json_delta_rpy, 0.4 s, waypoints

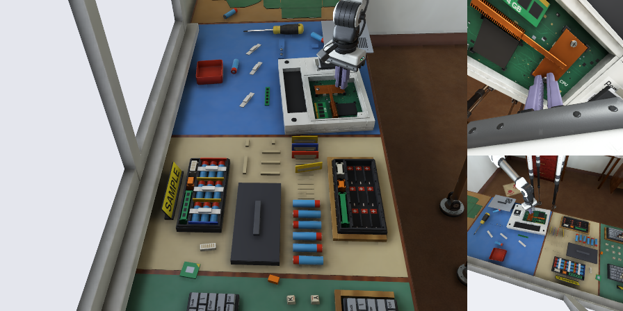R 651 27 807, 0 0 -100, 80 -60 0, 8. Base. Camera 813 1228 1679, 11 -71 -69, -99 -7 -8

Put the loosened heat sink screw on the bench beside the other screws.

{"arm": {"position": {"x": 6.3, "y": -10.6, "z": 17.1}, "rotation": {"roll": 0.0, "pitch": 0.0, "yaw": -6.7}, "grip": 0.00}}
